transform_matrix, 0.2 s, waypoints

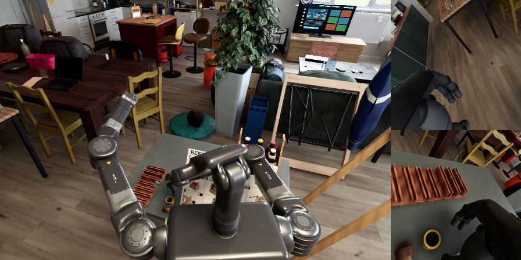R 419 165 94, 0 0 -100, 94 34 0, 49, tips 15 15 124, 23 79 125, 6 79 125, -10 40 66, -22 39 59. L 630 449 304, 0 1 -100, -20 -98 -1, 37, tips 15 -21 125, 24 -73 125, 6 -72 125, -10 -40 66, -21 -39 59. Base. Camera -322 99 993, 81 -5 -59, -5 -100 1
right matrix: -0.341 0.940 -0.003 0.419 0.940 0.341 -0.003 0.165 -0.002 -0.004 -1.000 0.094; gripper: 0.049; thumb: 0.015 0.015 0.124; index: 0.023 0.079 0.125; middle: 0.006 0.079 0.125; ring: -0.010 0.040 0.066; little: -0.022 0.039 0.059
left matrix: 0.980 -0.199 0.002 0.630 -0.199 -0.980 0.005 0.449 0.001 -0.006 -1.000 0.304; gripper: 0.037; thumb: 0.015 -0.021 0.125; index: 0.024 -0.073 0.125; middle: 0.006 -0.072 0.125; ring: -0.010 -0.040 0.066; little: -0.021 -0.039 0.059
base: 0.000 0.000 0.000

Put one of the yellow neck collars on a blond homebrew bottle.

right matrix: -0.390 0.921 0.004 0.423 0.921 0.390 0.005 0.180 0.003 0.005 -1.000 0.056; thumb: 0.015 0.014 0.124; ring: -0.010 0.041 0.066; little: -0.021 0.039 0.059
left matrix: 0.980 -0.199 0.001 0.629 -0.199 -0.980 0.005 0.449 0.000 -0.005 -1.000 0.303; gripper: 0.038; middle: 0.006 -0.073 0.125; ring: -0.010 -0.040 0.065; little: -0.021 -0.039 0.058
